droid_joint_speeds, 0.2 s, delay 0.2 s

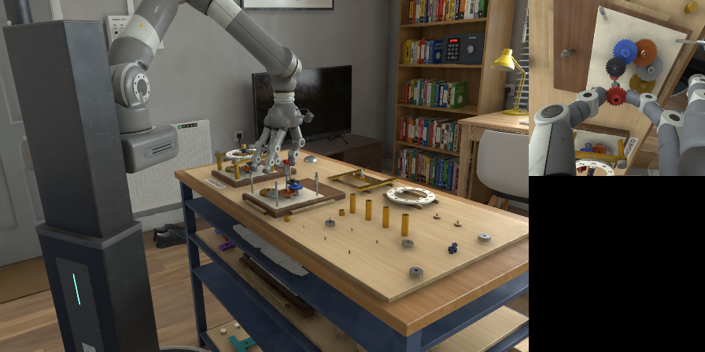R joints -11 42 -60 122 35 56 104, 400 -282 130, -3 0 -100, -94 33 3, 24, tips 0 -26 175, 30 106 172, 0 21 178, -30 100 174. Torso joints 835. Base. Camera -692 -810 461, 84 46 -30, 47 -88 -5

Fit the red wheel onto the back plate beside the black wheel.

[0.03, 0.04, 0.05, 0.00, 0.07, -0.04, -0.02, 0.94, 0.000, 0.000, 0.000, 0.000, 0.000, 0.000, 0.000, 0.000, 0.000, 0.000, 0.000, 0.000, 0.000, 0.000, 0.000, 0.00]
